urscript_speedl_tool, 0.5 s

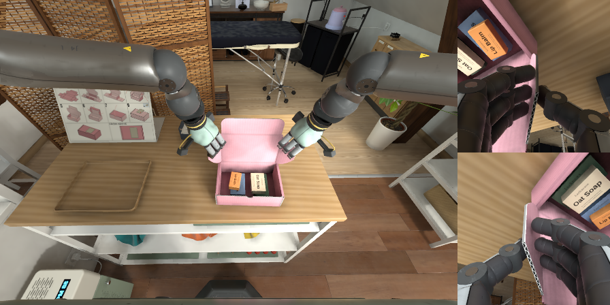R 207 452 414, -19 95 24, -78 0 -62, 0, tips 0 -10 143, 23 7 144, 0 8 144, -23 12 146. L -59 451 415, 19 96 22, -77 1 63, 0, tips 0 8 143, 23 -7 144, 0 -9 145, -23 -11 146. Base. Head 0 49. Camera 1490, 0 75 66, 100 0 0

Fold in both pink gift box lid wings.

speedl(in_tool([-0.019, 0.050, 0.004, 0.40, 0.00, 1.23]), a=5) # right
rq_move(255) # right
set_thumb([0.000, -0.003, 0.003]) # right
set_index([0.000, -0.002, 0.000]) # right
set_middle([0.000, -0.003, 0.000]) # right
set_ring([0.000, -0.002, 0.002]) # right
speedl(in_tool([-0.020, -0.051, 0.005, -0.41, 0.00, -1.23]), a=5) # left
rq_move(255) # left
set_thumb([0.000, 0.010, 0.006]) # left
set_index([0.000, -0.002, 0.002]) # left
set_middle([0.000, -0.002, 0.002]) # left
set_ring([0.000, -0.009, 0.005]) # left
set_base([0.000, 0.000, 0.000])
set_head([0.00, 0.00])
